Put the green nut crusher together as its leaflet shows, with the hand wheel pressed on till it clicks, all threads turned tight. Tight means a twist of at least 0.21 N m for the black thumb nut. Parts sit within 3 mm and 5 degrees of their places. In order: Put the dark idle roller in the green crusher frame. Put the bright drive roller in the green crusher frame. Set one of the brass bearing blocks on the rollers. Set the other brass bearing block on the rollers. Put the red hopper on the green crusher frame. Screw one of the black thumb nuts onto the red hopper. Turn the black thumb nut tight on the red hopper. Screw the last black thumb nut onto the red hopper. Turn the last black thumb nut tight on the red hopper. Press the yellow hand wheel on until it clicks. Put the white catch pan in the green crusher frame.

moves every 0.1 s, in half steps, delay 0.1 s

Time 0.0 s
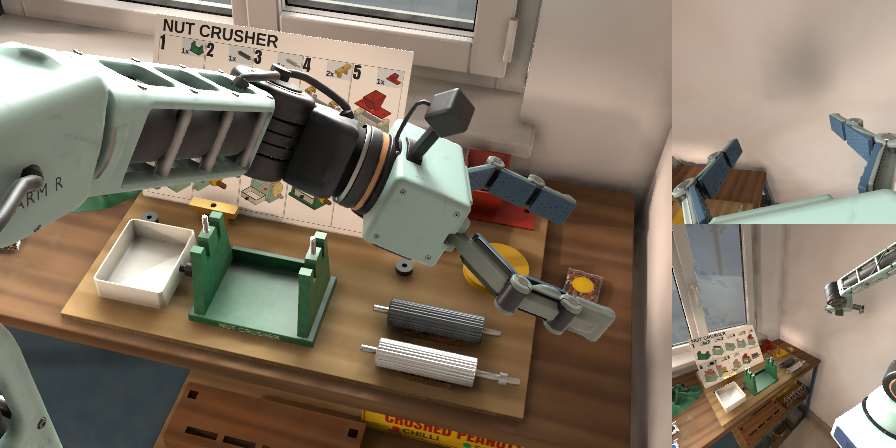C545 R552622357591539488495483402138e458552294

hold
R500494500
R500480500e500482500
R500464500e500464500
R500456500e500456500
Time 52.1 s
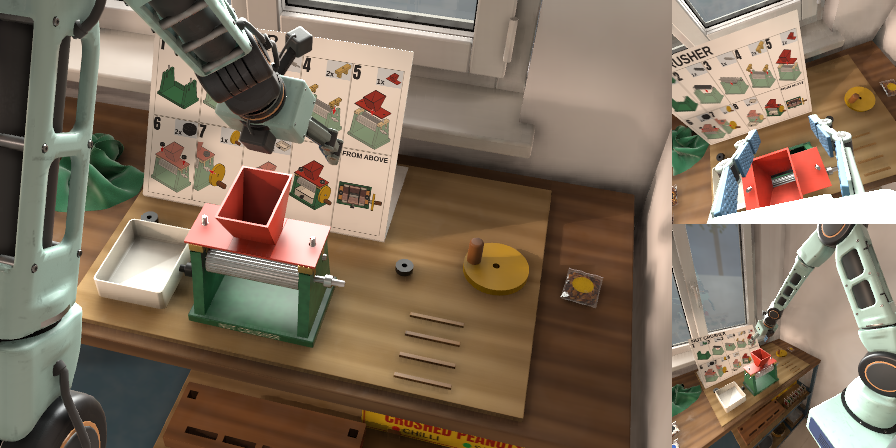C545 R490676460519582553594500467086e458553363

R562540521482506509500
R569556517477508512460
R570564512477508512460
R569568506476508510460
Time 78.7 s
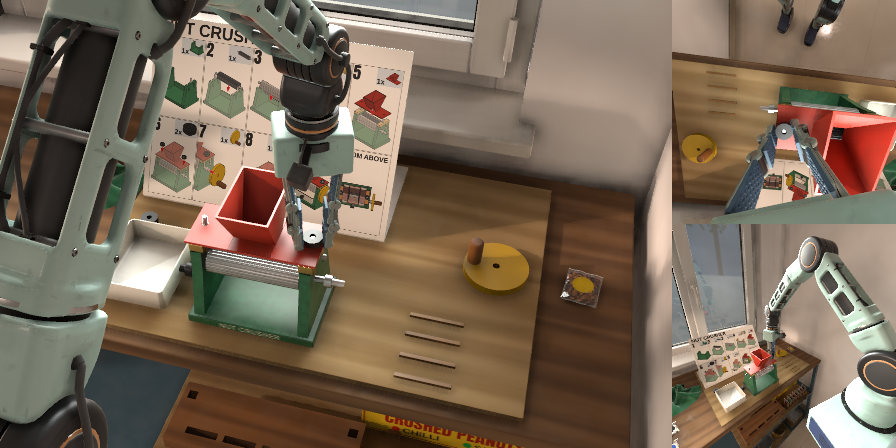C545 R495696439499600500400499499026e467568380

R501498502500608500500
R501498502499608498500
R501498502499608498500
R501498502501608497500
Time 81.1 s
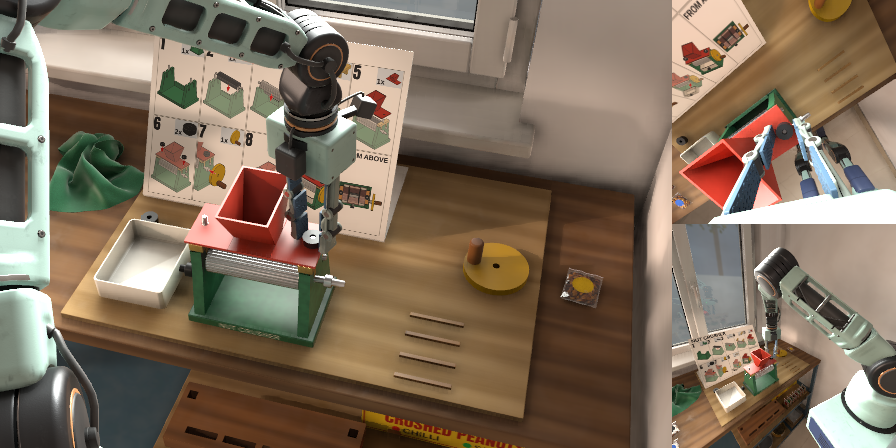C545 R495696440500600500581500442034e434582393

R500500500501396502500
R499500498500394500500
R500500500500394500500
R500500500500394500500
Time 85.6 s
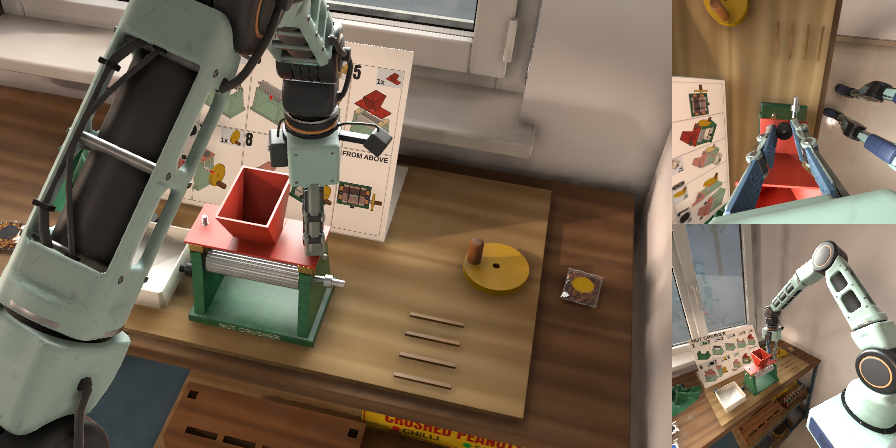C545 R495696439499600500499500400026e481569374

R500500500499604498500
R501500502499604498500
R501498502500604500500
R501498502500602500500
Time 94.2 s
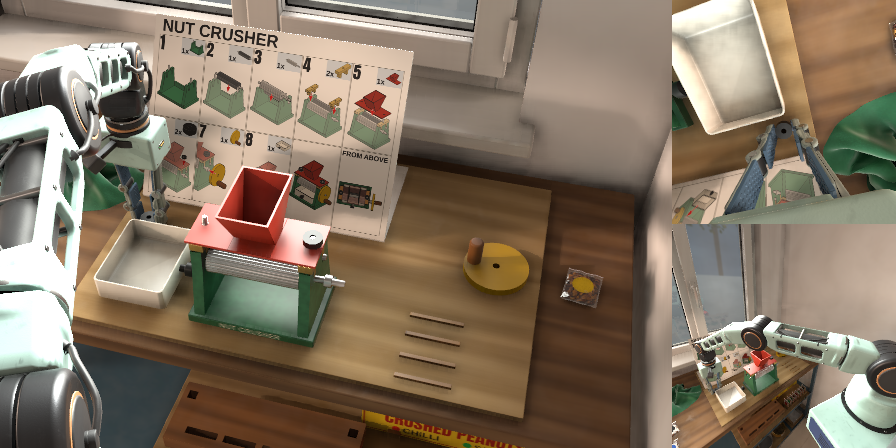C545 R426733486500600500404500526027e430626406

hold
hold
R503480498500476500500
R507460496500450500500
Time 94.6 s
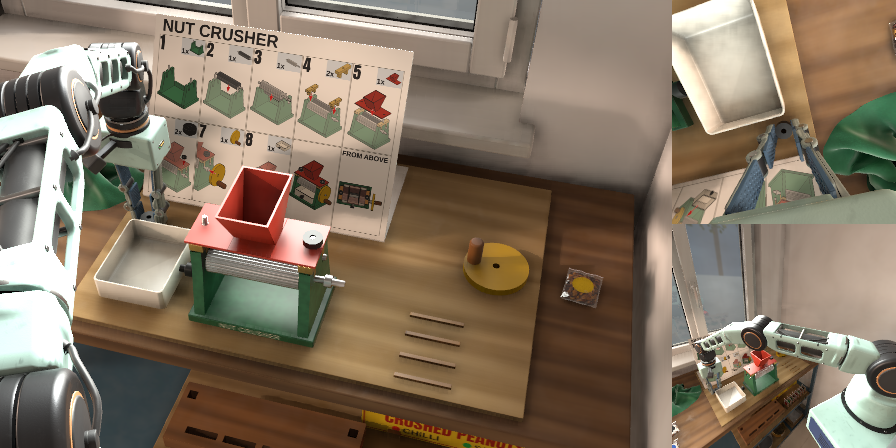C545 R426732486500600501402500520026e431624406

R511450491500438500500
R514454485498434501500
R516456484497434499500
R518458483497436499500
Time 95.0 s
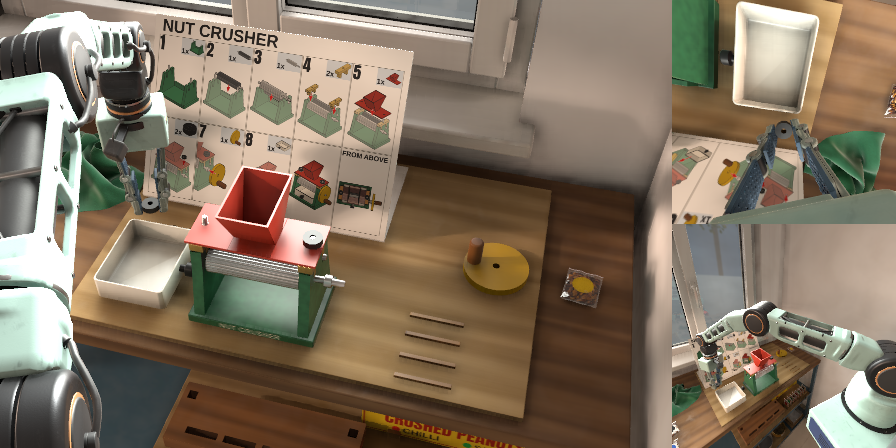C545 R429722484500600501403500477026e433614405

R519458482500436500500
R518458480500434500500
R520458479497436499500e514454485
R520458479497436499500
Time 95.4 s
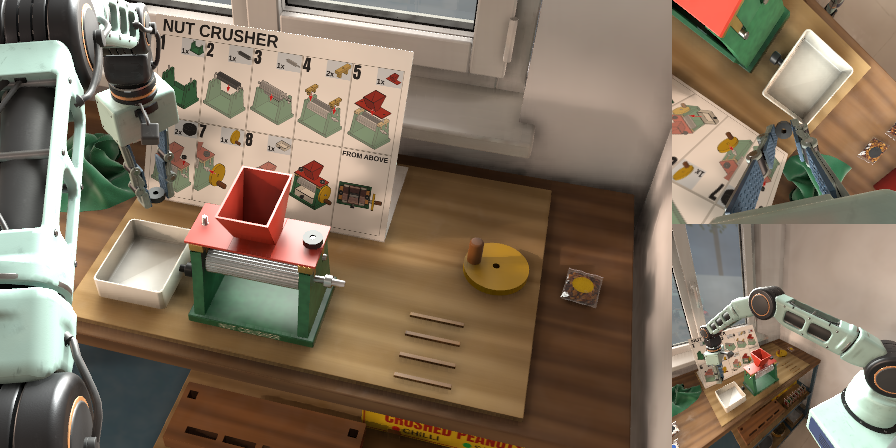C545 R433712479500600501429501429026e438599402

R519460477498436501500
R519460477500434500500
R519460477500434500500
R521460476497434499500
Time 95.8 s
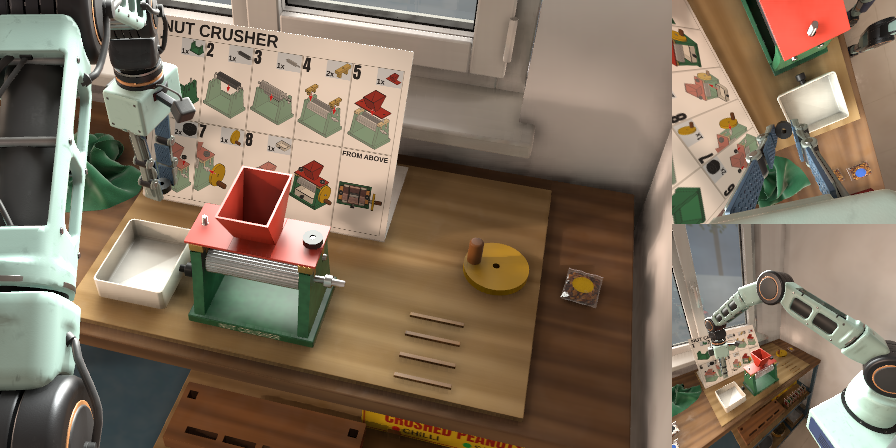C545 R437704475500600501466501406026e442591399

R522462475497436499500
R521464473498436501500
R519464473500434500500
R521464473500434500500
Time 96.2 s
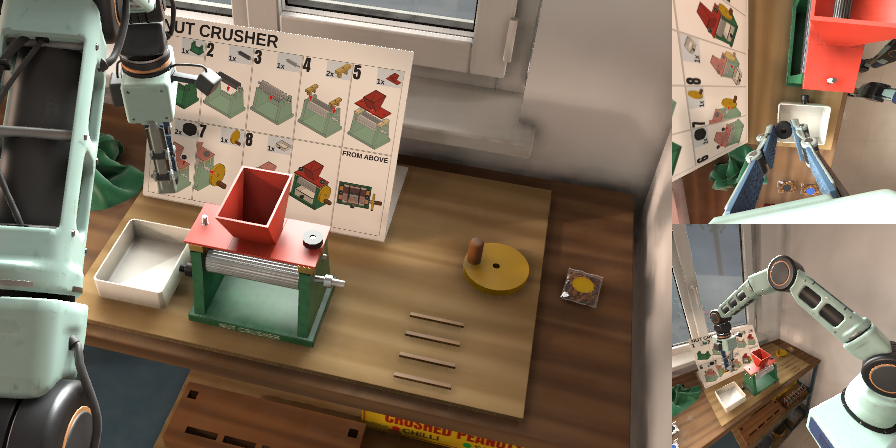C545 R441696469500600500515500401026e449583394

R522466471498436501500
R525470469498436501500
R526474466498436501500
R526478466498436501500
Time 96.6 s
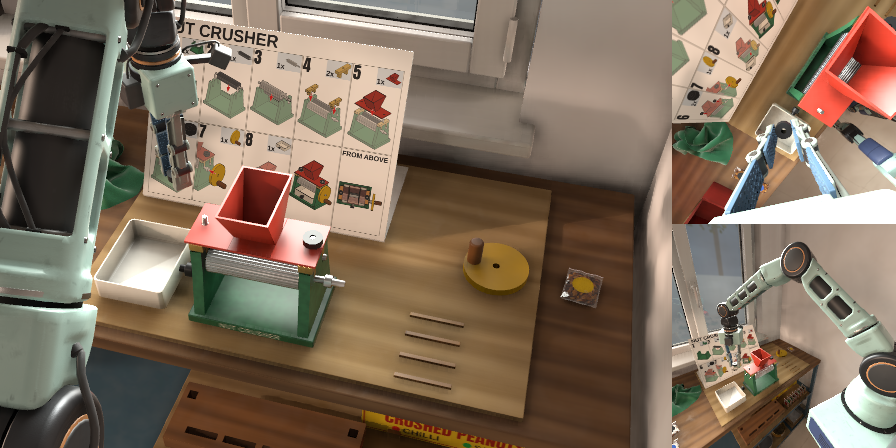C545 R447688462499600500565501424026e458573386

R527484463500434500500
R529490462500434500500
R527502463498436501500
R525512464498436501500
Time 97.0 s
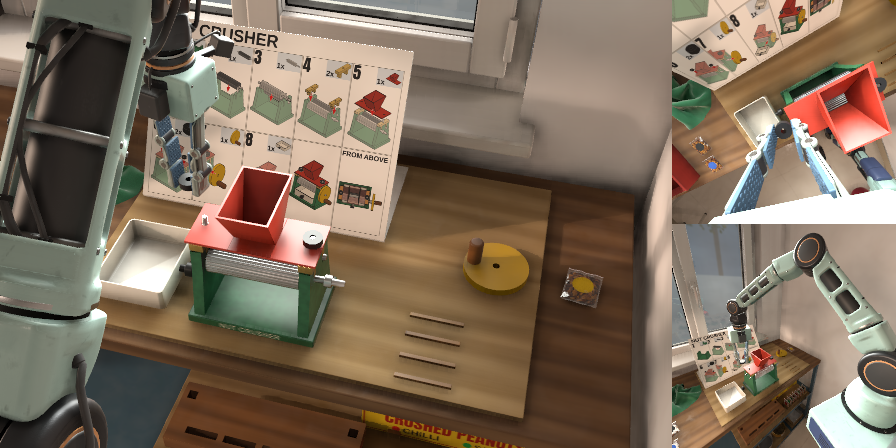C545 R452686455500600501591501458026e463569382

R519522473498442501500
R511524484500454500500
R506518494500474500500
hold
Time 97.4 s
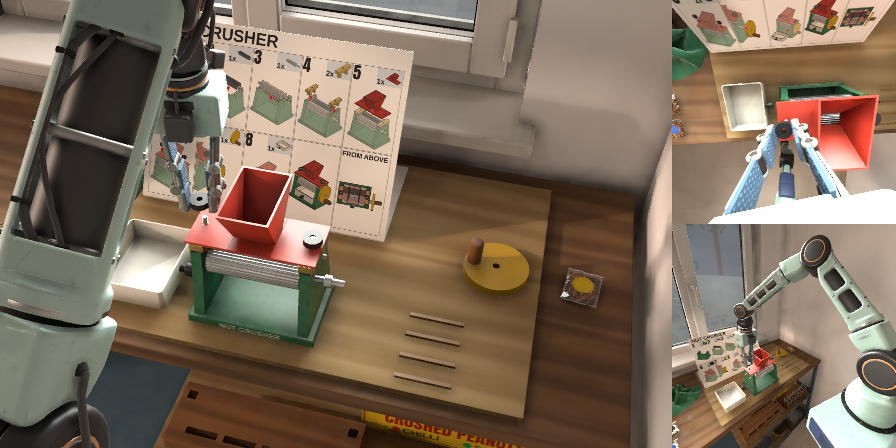C545 R456690450499600500600501496026e470569379

R500500500
R500500500500500500500
R500500500
hold
R502502499
R503506498
R503510498
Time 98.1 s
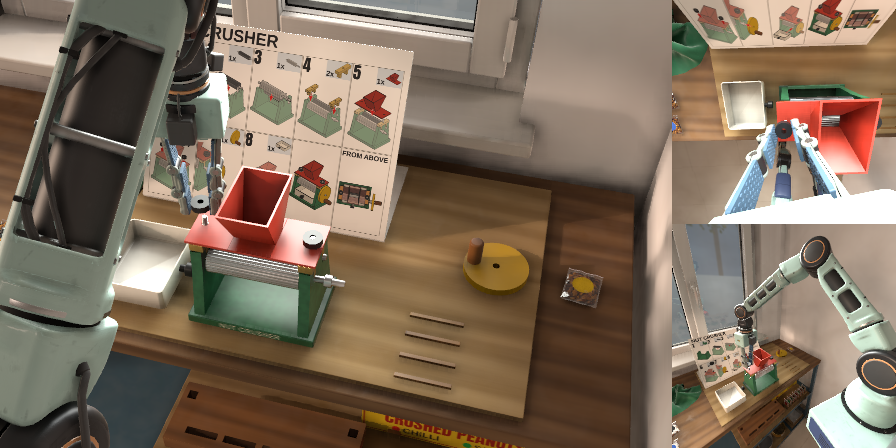C545 R456691449499600500600501498026e471569380

R502510499502500499500
R502510499
R500508500
R500508500
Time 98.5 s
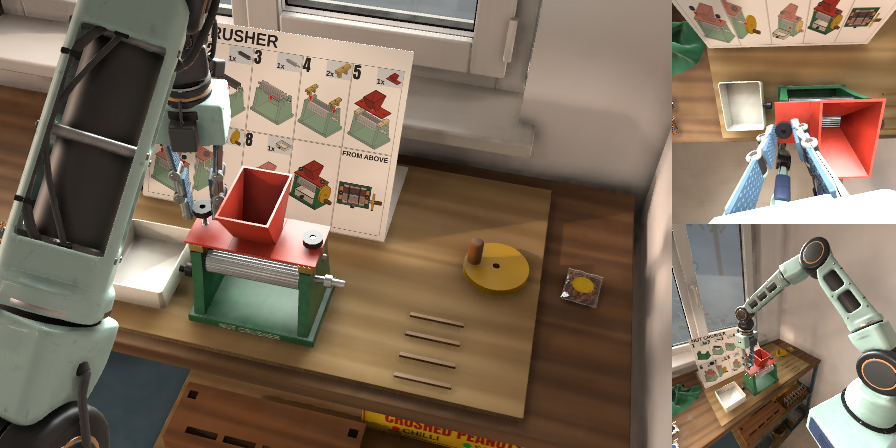C545 R457693449500600500600500498026e471570380

R500510500
R500510500
R500510500
hold
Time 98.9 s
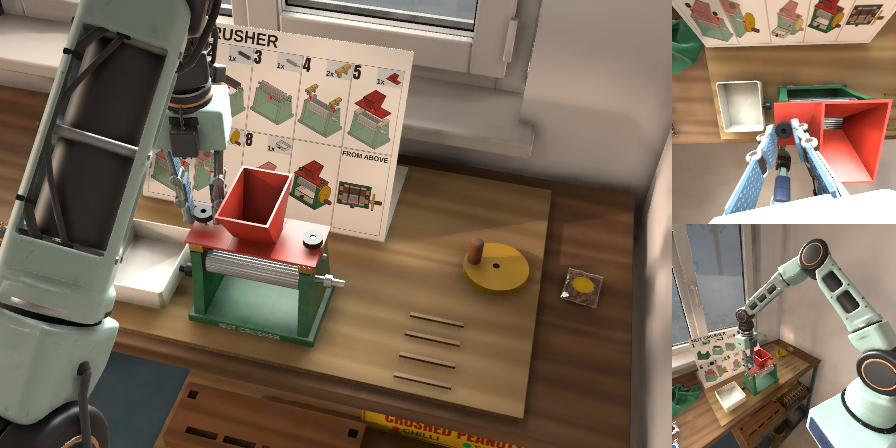C545 R457695449500600500600500497026e471571381

hold
hold
R500500500500544500500
R500500500499590498500
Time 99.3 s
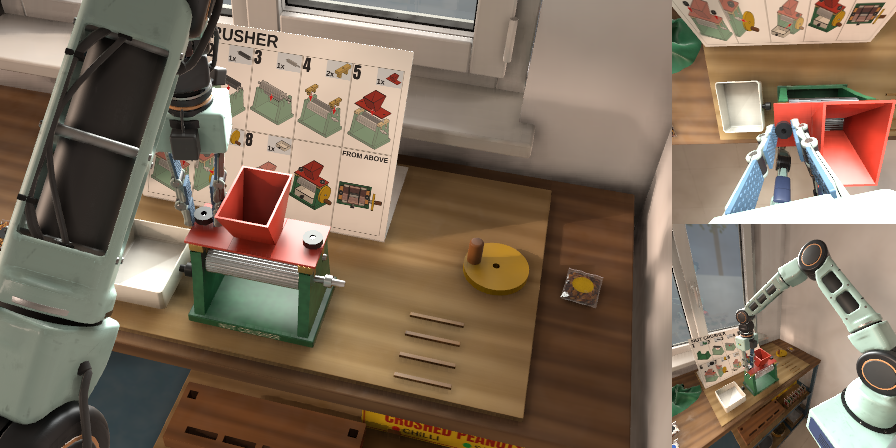C545 R457696449500600500600500497026e471571381

R500500500499606498500
R500500500499610498500
R500498500499608498500
R500498500499608498500
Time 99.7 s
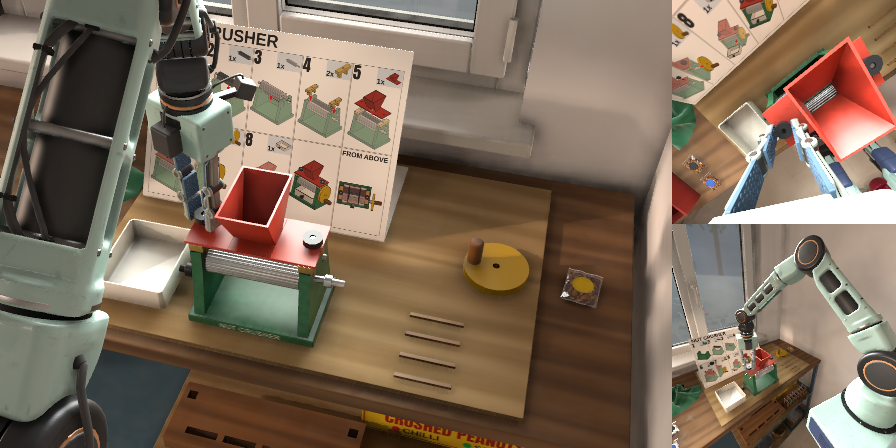C545 R457696449499600500565500424026e463569382

R502498499499608498500
R502498499499608498500
R501498497499608498500e455496503
R501498497499610498500
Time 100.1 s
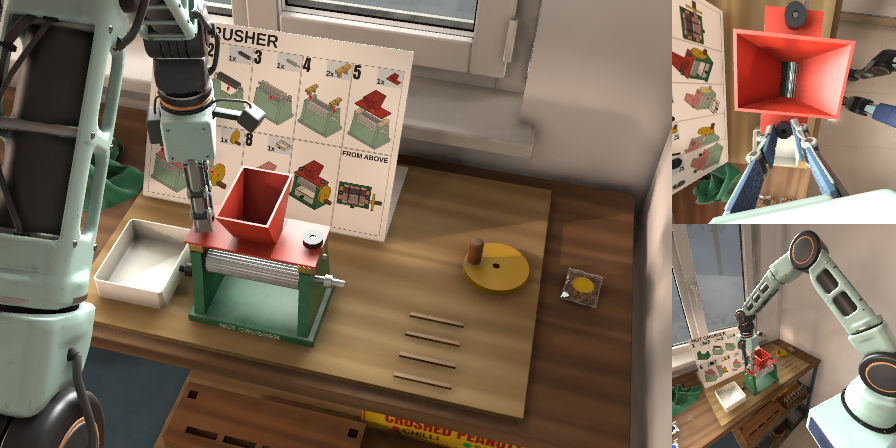C545 R456696449499600500499500400026e457568382

R501498497499608498500
R501498497497608499500
R501498497497608499500
R500498496499608498500
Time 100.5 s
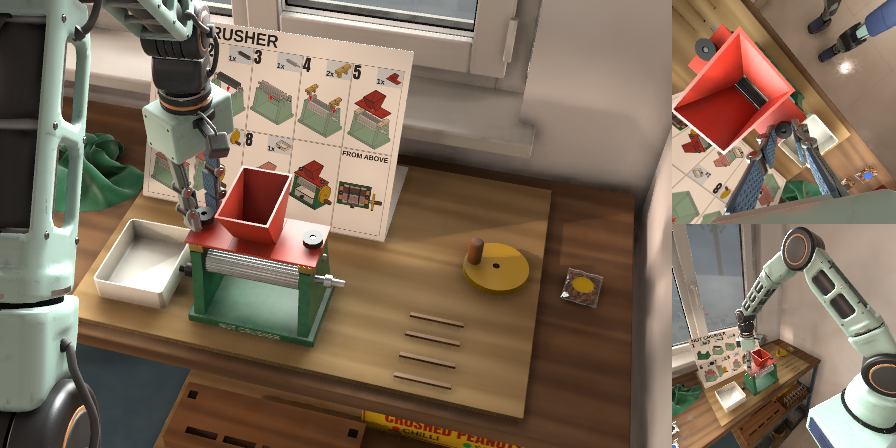C545 R457696450500600500419500441026e447568383

R500498496499608498500
R498498497498608501500e460506503
R498498497498608501500
R498498497499608498500
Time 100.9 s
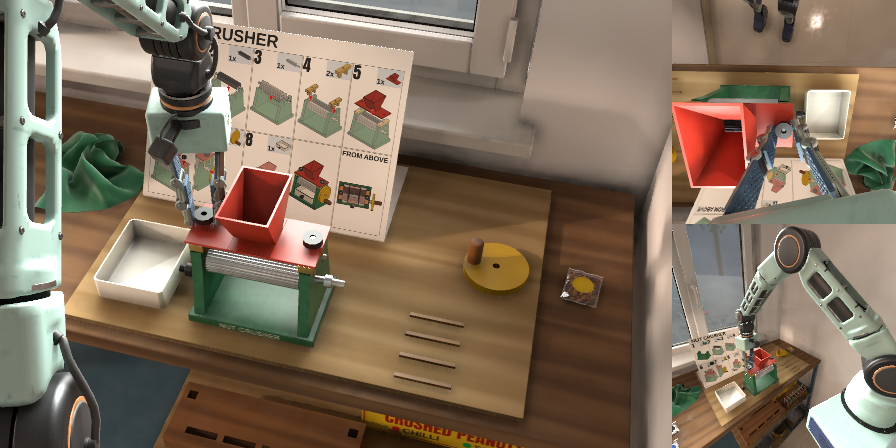C545 R457696450500600500400500509026e441569384

R498498497499608498500
R496498498498606501500
R496498498500606500500
R496498498500608500500e458514504
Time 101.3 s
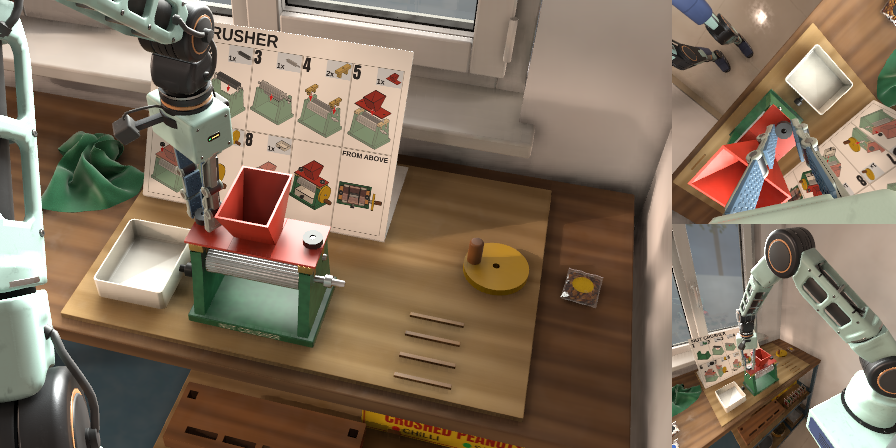C545 R457696449500600500438500579026e433571384

R496498498500610500500
R496498500500606500500
R496498500500608500500
R496498500500608500500
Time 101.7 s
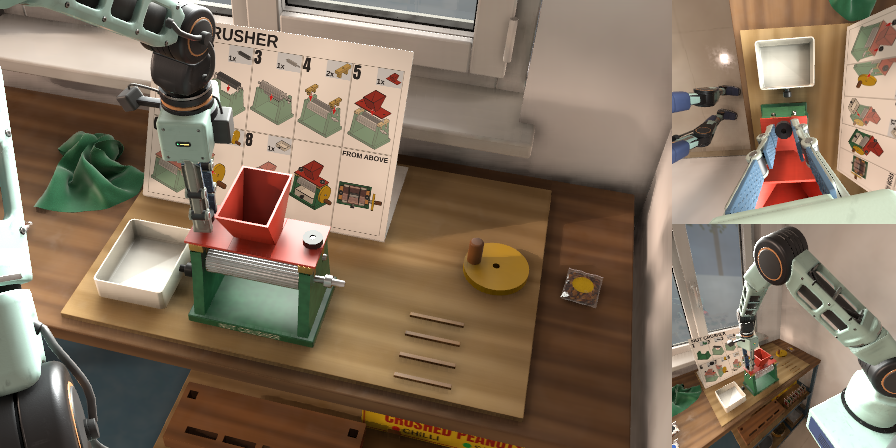C545 R457696449500600500516500599026e425574385

R496498500500610500500e464522503
R497496502500610500500
R497496502500608500500
R497496502500606500500e465526504
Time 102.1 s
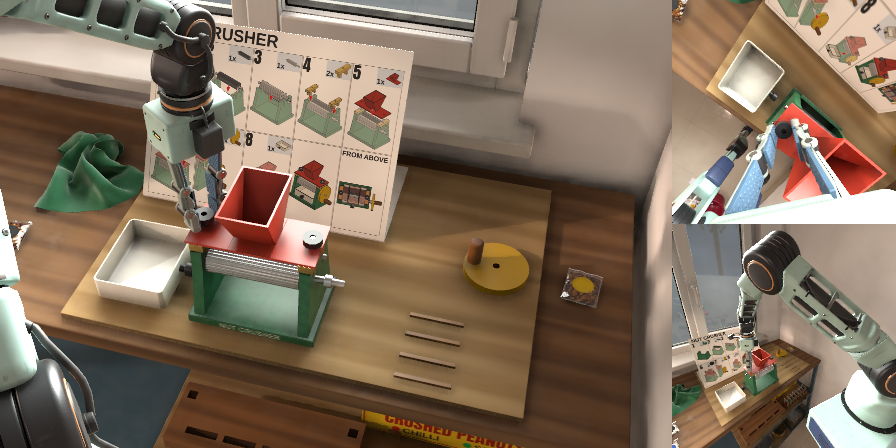C545 R457696449500600500588500547026e416580386

R497496502500606500500
R498496504500602500500
R498496504500566500500
R499496503501530502510
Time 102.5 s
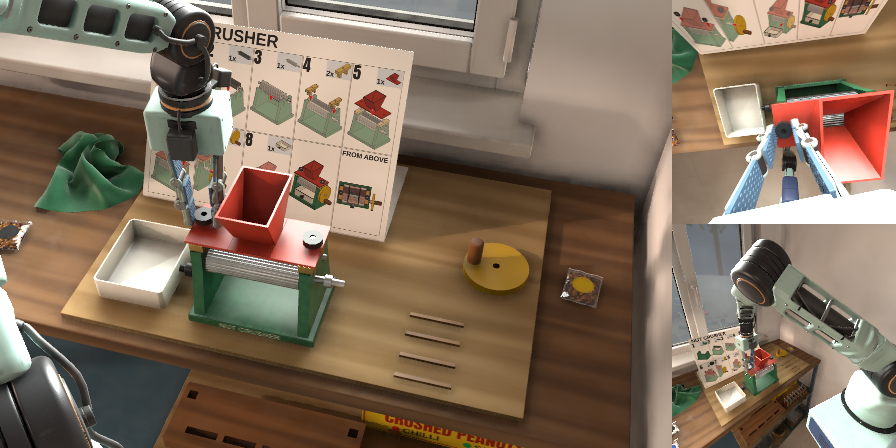C545 R457696449500600500598500480026e411584387

R499496503501508502508
hold
R499502498
R499502498500492500500
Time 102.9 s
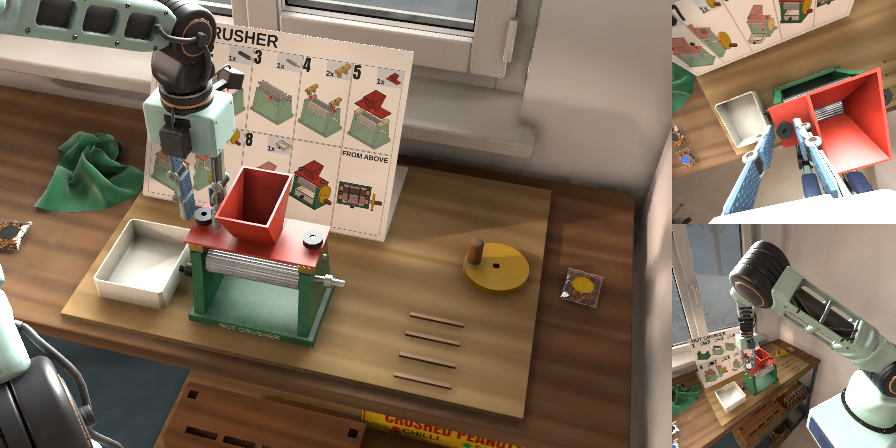C545 R457695449499600500594501467035e410584387

R499502498500454500500
R500500500500414500500e517484497
R501500502502396499500
R500500500500392500500
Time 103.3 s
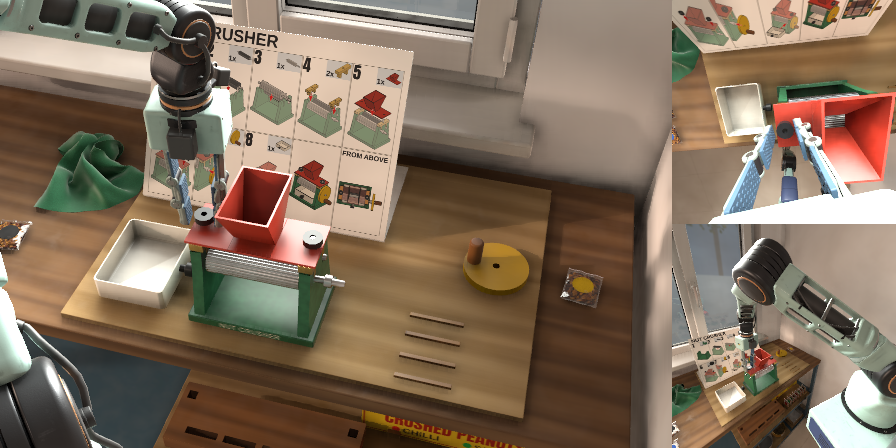C545 R457696449499600500600501500035e413582387

R502500499500390500500
R502500499500390500500
R499500498500392500500
R500500500500392500500
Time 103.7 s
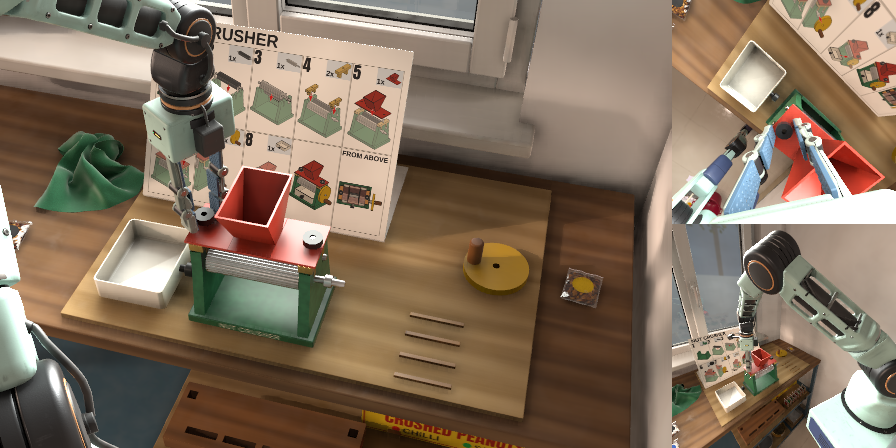C545 R457696449500600500568500574035e420577386

R500500500500394500500e530484496
R500498500501392502500
R499500498501392502500
R501500502500392500500
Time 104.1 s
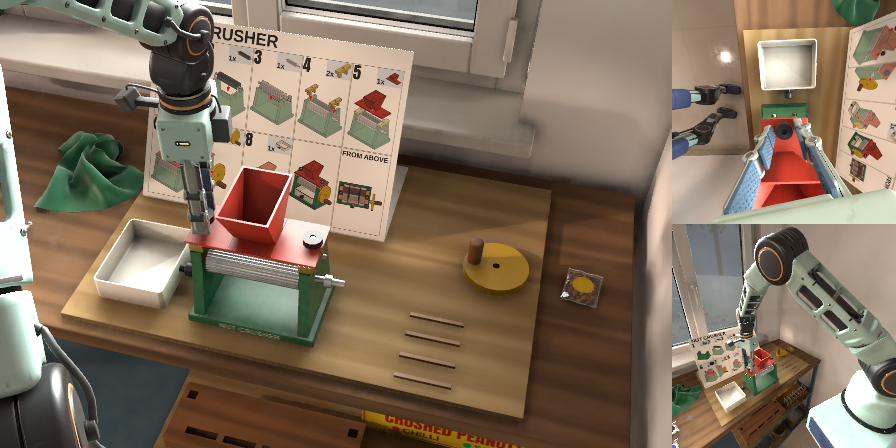C545 R457696449500600500482500598035e429572385

R500500500500392500500
R500498500500392500500e530488496
R502500499500392500500
R500502500500390500500
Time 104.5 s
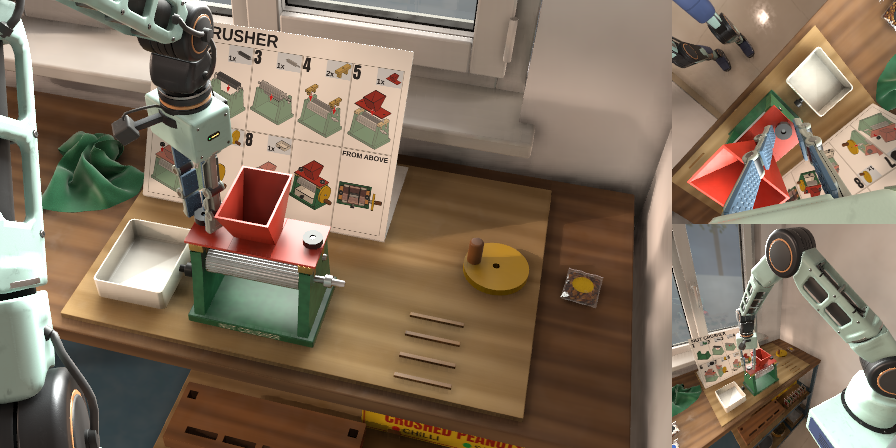C545 R457696449500600500422500562035e435570384

R500500500500392500500
R500498500500392500500
R500500500500392500500
R500500500498392501500e532498499
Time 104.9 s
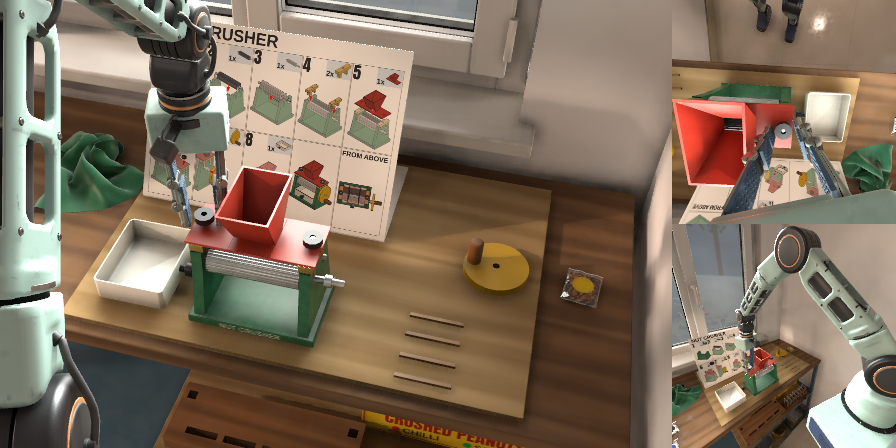C545 R456696449500600500401500484035e443568383

R500500500498390501500
R500500500501392502500
R502500499501394502500
R502500499500392500500
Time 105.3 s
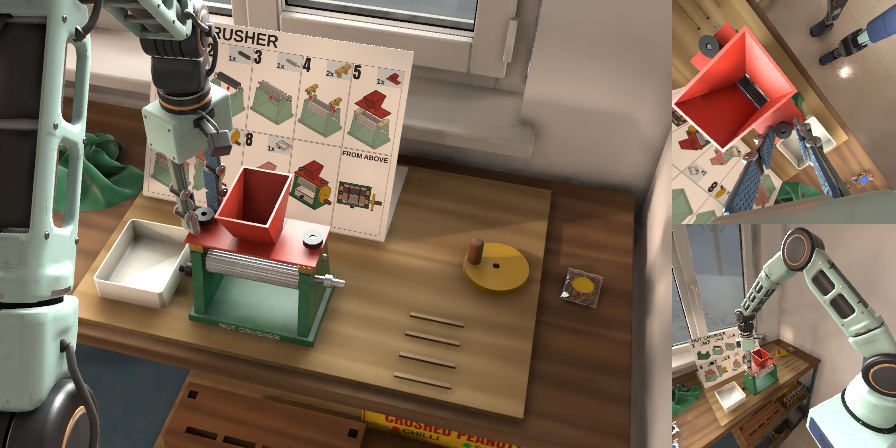C545 R456696449500600500445500417035e451568383

R500500500500392500500
R498500501500390500500
R500500500500390500500e531504498
R500502500500390500500
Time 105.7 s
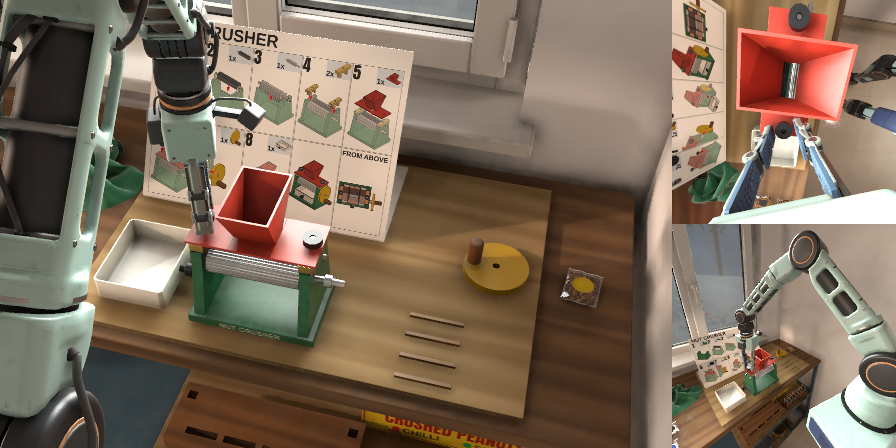C545 R457696449500600500533500406035e460569382

R499502498498390501500
R501500497498394501500
R500500500501392502500
R500500500501398502500
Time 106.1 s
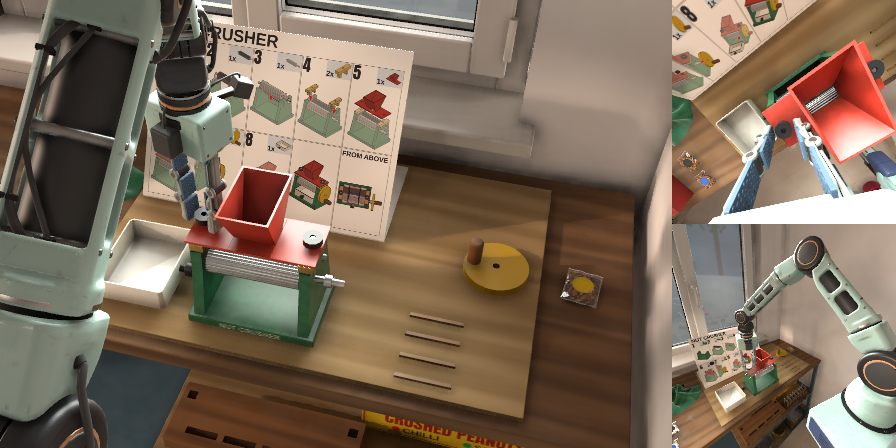C545 R457696449500600500587500451035e466570382

R500500500500438500500
R500500500500480500500
hold
R500500500500500500488
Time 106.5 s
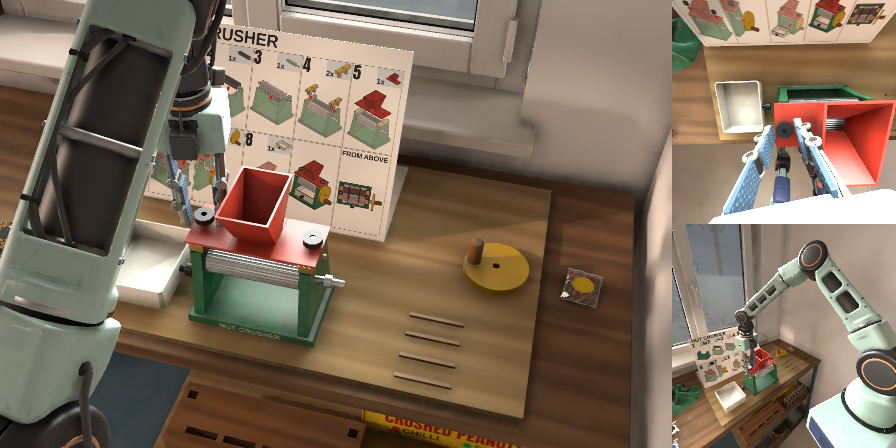C545 R456696449500600500600500498035e472571381

hold
hold
R500500500
hold
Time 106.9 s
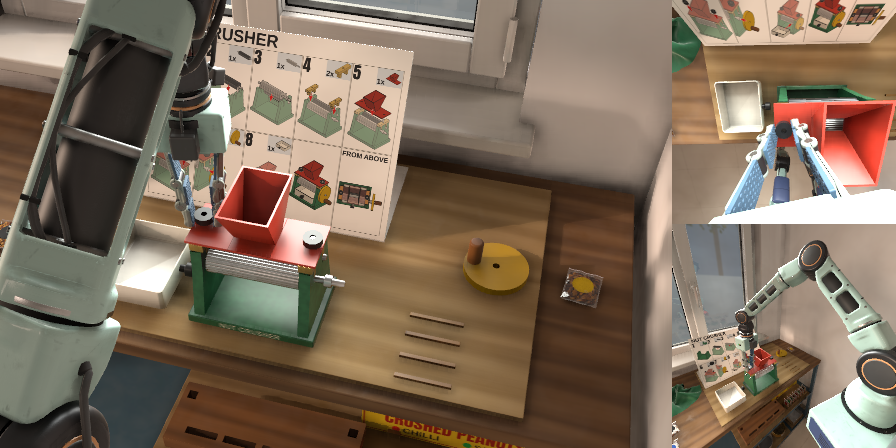C545 R457696449500600500600500498026e472572381

R500500500500500500496
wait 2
R500500500500546500500e479494501
R500500500500592500500
R500500500500606500500
R500500500500610500500
